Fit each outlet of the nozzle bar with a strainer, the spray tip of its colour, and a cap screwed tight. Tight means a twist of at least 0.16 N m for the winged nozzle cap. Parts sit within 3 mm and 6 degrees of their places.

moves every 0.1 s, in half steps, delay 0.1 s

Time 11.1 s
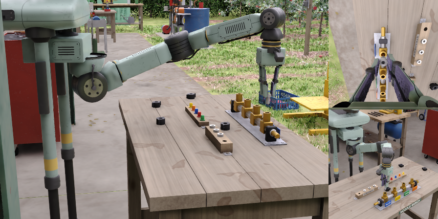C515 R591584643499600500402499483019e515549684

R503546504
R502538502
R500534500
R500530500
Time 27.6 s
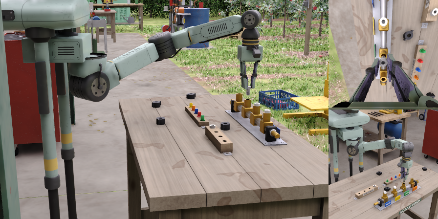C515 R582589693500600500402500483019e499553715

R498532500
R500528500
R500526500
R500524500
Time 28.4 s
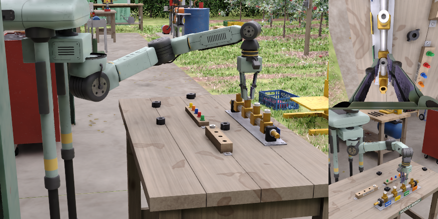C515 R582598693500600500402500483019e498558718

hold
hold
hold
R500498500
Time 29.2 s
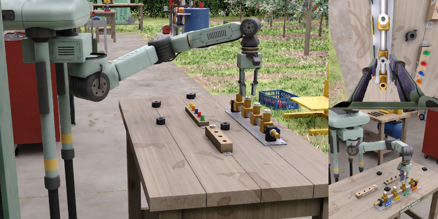C515 R582594692500600500402500483030e498556717

R442488436
R430502423
R425514416
R425520416
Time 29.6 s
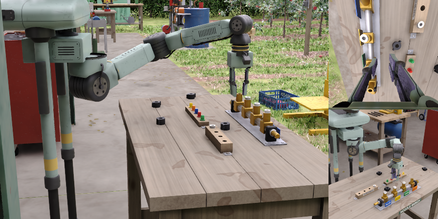C515 R569592678501600501402501483030e494554721

R427526416
R425530414
R427534418
R434534425
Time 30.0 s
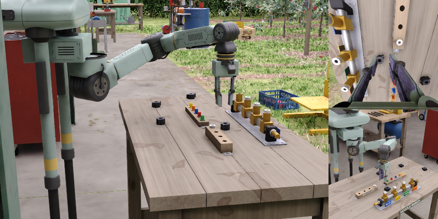C515 R554597660501600501402501483030e492555723

R451532443
R466526461
R483516482
R495506495
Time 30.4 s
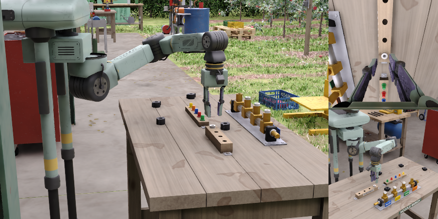C515 R544603649501600501402501483030e493556722

hold
hold
hold
R500510500
R500524500500502500500
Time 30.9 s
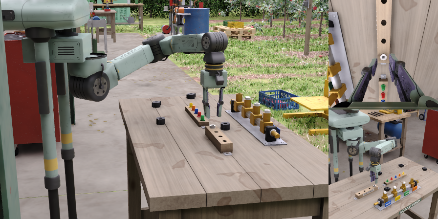C515 R544604649500600500402500483030e493556722

R500536500
R500540500e505528505
R500534500e505524503
R500524500
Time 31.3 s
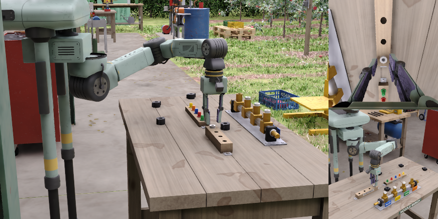C515 R544610649500600500401500483030e494560723

R500512500
hold
hold
R500500500500500500485
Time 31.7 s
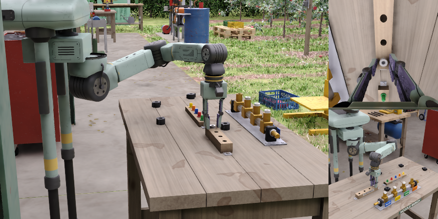C515 R544613649500600500401500483030e494562723

hold
hold
hold
hold
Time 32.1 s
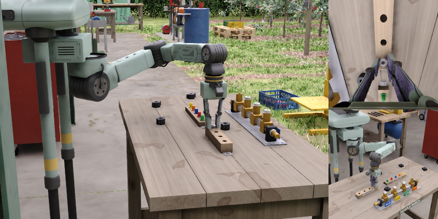C515 R544613649500600500401500483020e494562723

hold
R500500500500500500494
hold
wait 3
R500480500
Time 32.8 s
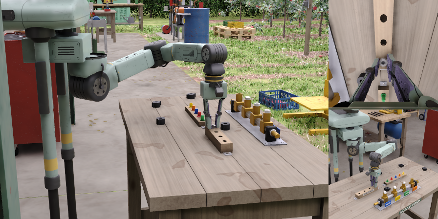C515 R544613649500600500401500483019e494562723

R500458502
R503446508
R509450517
R523454543
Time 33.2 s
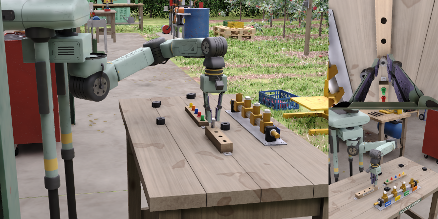C515 R544606650500600500401500483019e493558723

R537458571
R546462590
R549468596
R551470602e473470510
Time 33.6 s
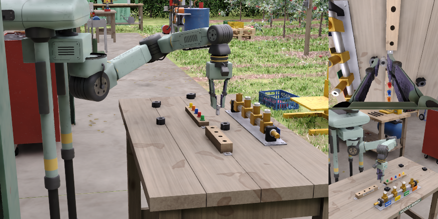C515 R551597663500600500401500484019e489556726

R551472600e478466503
R551472602
R551476598
R551476600
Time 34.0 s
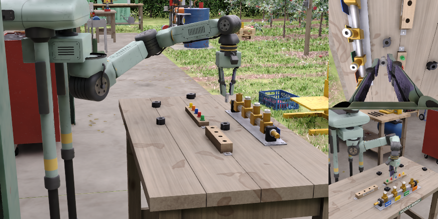C515 R562591684500600499401500483019e485552727

R551476600
R551478600
R549480596
R539486573
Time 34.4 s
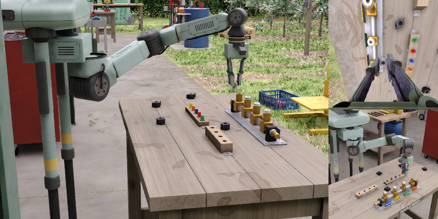C515 R572586705500600499401499483019e488551724

R527490549
R516494526
R505498507
hold
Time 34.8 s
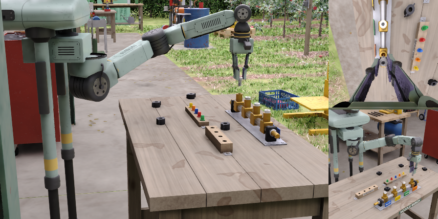C515 R578583717500600500401500483019e492550720

hold
hold
R500520498
R500540500
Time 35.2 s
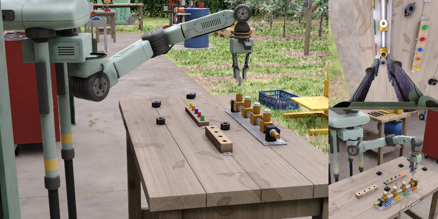C515 R578583717500600500401500483019e492550720

R500546500
R500540500
R500532500500498500500
R500530500
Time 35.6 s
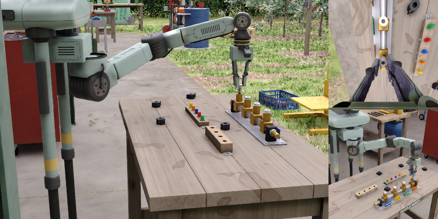C515 R578592717500600500401500483019e491554723

R500528500
R500524500
R500514500
hold
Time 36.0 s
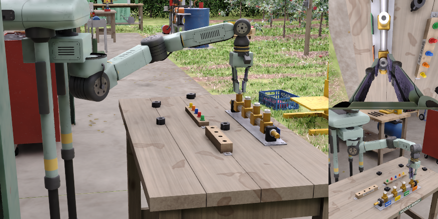C515 R578598717500600500402500483019e491557725

hold
R500502500500500500510
R500502500500500500508
hold
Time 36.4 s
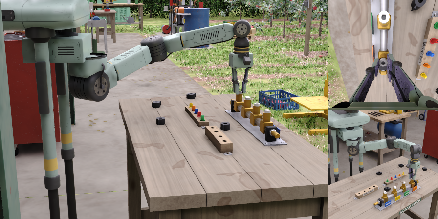C515 R578598717500600500402500483020e490557725

hold
R500488500
R498470500
R482462501
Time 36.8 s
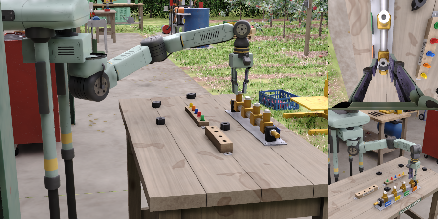C515 R578598717500600500402500482027e490557725

R454468503
R423486509
R399506513
R389524512
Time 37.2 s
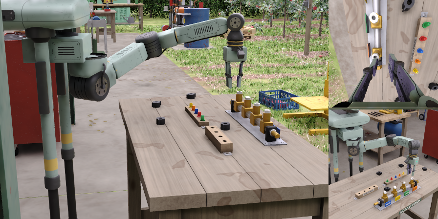C515 R569592718501600501402501483027e483554729

R386534511498500502500
R388540510e393504542
R393544512e390496533
R408542510e406498522
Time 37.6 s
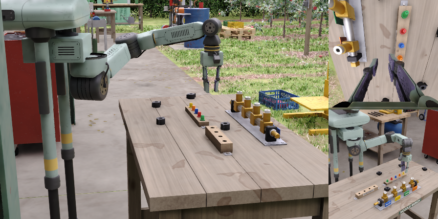C515 R546598720501600501402501483027e460556741

R434538508e436512516
R464528503e465514509
R484514500
hold
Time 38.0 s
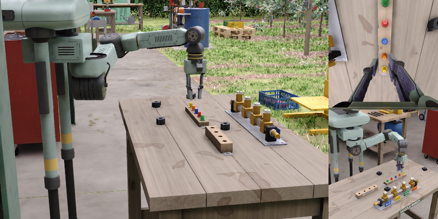C515 R532605722500600500402500483027e445557745

hold
hold
hold
R500512502
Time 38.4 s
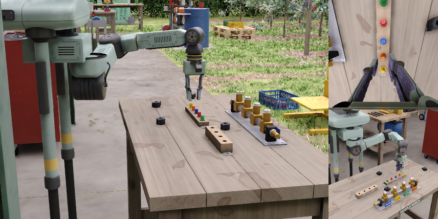C515 R531606722500600500402500483027e445557745

R500524502
R500536502
R502540502
R500536500
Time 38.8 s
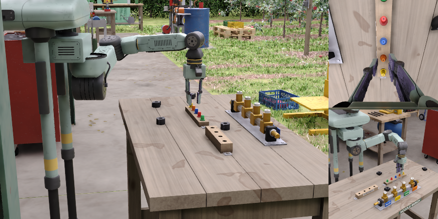C515 R531611722500600500402500483027e445559745

R500524500
R500512500
hold
hold
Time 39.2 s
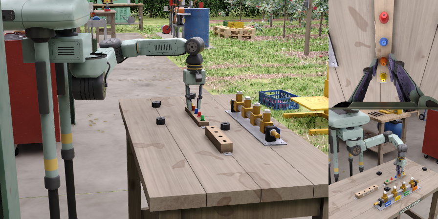C515 R532616722500600500402500483027e445562746

R500500500500500500481
hold
hold
hold
hold
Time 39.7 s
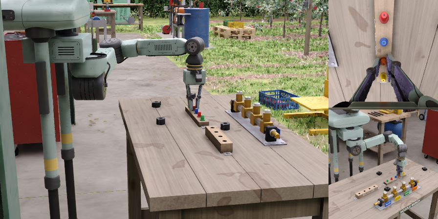C515 R532616722500600500402500483013e445562746

hold
hold
R500500500500500500496
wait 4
R500482500
R502464500
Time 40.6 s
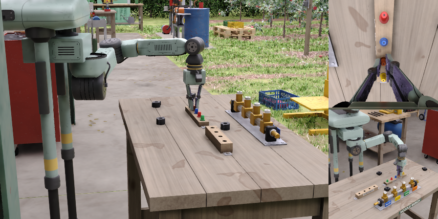C515 R532615722500600500402500483012e445562746

R518448497
R540438496
R562438493
R578442493
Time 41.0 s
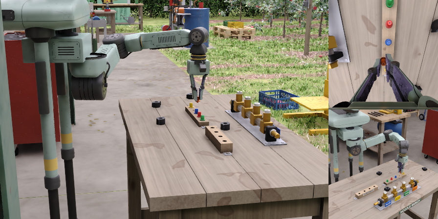C515 R537604722500600500402500482012e449557744

R586448491
R590452491
R592456490
R594460490
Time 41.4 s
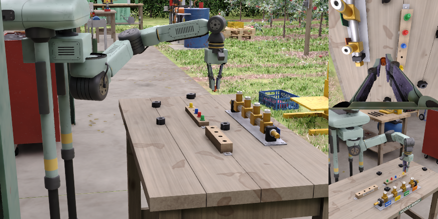C515 R555593720499600499402499483012e467552737

R592466490
R586472491
R568484494
R546496497
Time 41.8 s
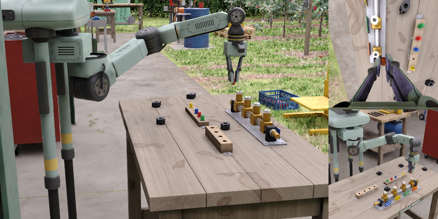C515 R574586718499600499402499483012e486549725

R524502500
hold
hold
hold
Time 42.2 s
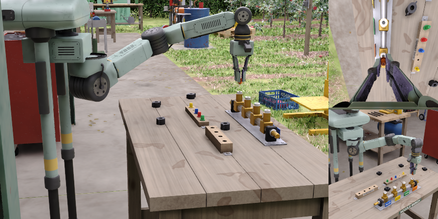C515 R578586717500600500402500483012e492549720

hold
R500518500
R500536500
R500540500
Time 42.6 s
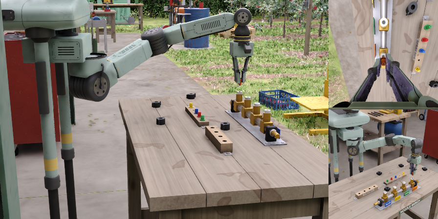C515 R578588717500600500402500482012e491550721

R500530500
R500522500
R500518500
hold
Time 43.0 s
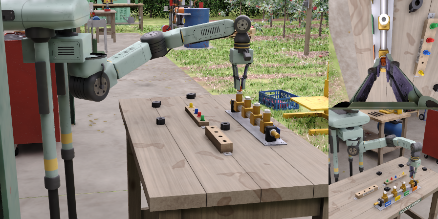C515 R578594717500600500402500483012e490553723

R500502500
hold
hold
R500502500500502500512
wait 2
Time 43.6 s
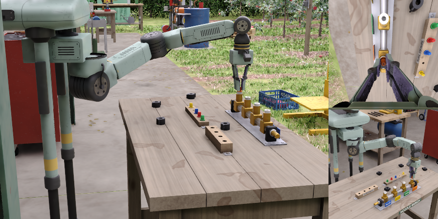C515 R578595717500600500401500483013e490554723

hold
R500488500500500500504
R500470500
R490456503
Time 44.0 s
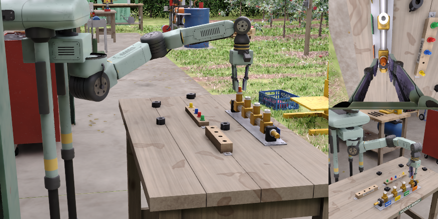C515 R578594717500600500401500483027e490553723

R473458508
R446472520
R418490530
R400510537
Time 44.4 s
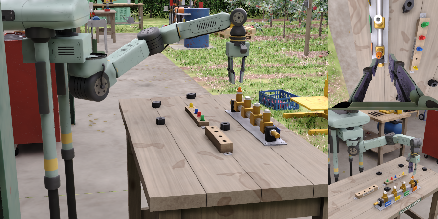C515 R572586719500600500401500483028e486549725

R394522538
R394534536
R396540536
R398548535
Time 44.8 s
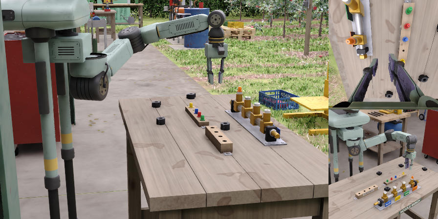C515 R551590727501600501401501483028e464550738

R406556532
R425558525
R456552515
R477538507
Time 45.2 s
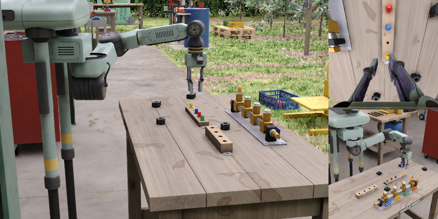C515 R532601733501600500401501483028e444556744

hold
hold
hold
hold
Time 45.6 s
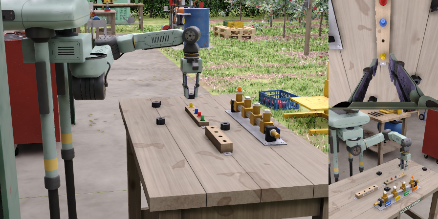C515 R529606734500600500401500483028e441559745

hold
R500512502
R500524502
R500538502
R500542500
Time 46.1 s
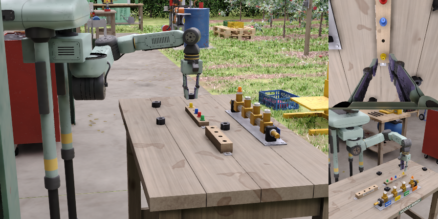C515 R529608734500600500401500483028e441560746

R500536500
R502524500
R500512500
hold
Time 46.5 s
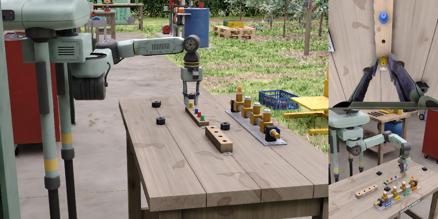C515 R529615734500600500401500483028e441563746

hold
R500498500500498500481
hold
R500500500
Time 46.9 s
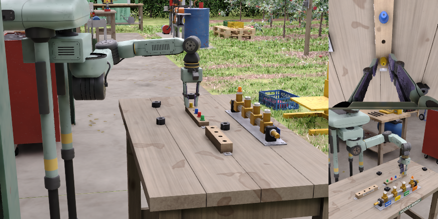C515 R529616734500600500402500483026e440564747

hold
hold
hold
hold
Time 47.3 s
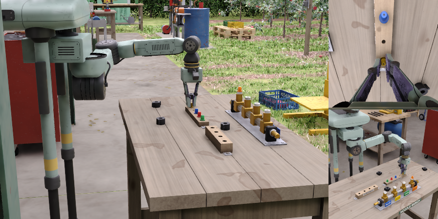C515 R529616734500600500402500483012e440564747

R500500500500500500496
hold
hold
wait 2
R500484500
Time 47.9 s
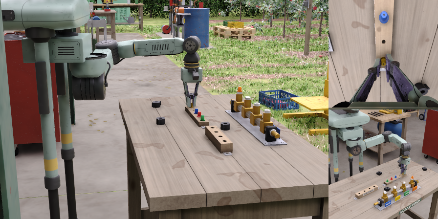C515 R529616734500600500402500483012e440564746

R504468497
R515458482
R531460463
R548458444
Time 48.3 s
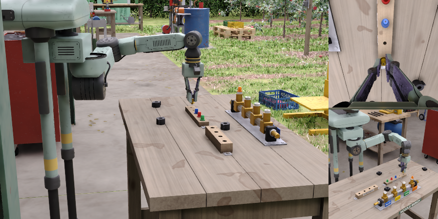C515 R531609732500600500402500482012e442561746

R561460432
R566462424
R569464419
R567468421
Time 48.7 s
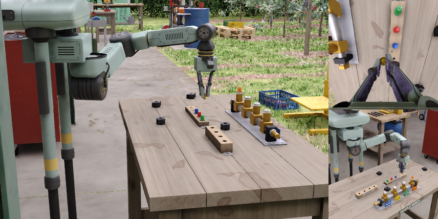C515 R544601717499600500402499483012e457555742

R567470421
R569470421
R569470419
R569472419
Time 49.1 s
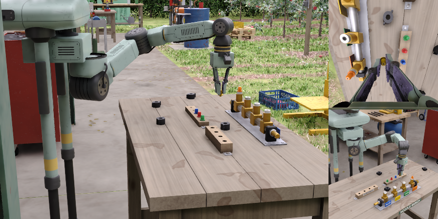C515 R559594701499600500402499482012e474551733

R569474419
R569474419
R567478421
R567478421
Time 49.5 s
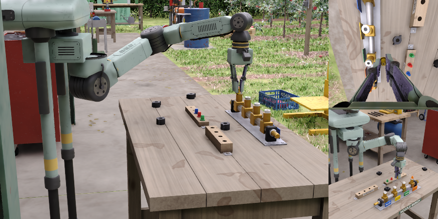C515 R573589684499600500402499482012e491548720

R564482428
R552490442
R535498461
R517502481
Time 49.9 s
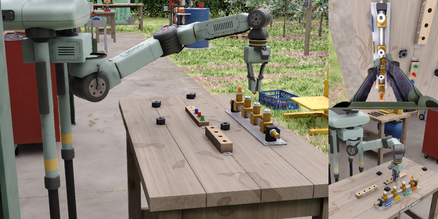C515 R585586670499600500402499482012e504547704

hold
hold
hold
hold
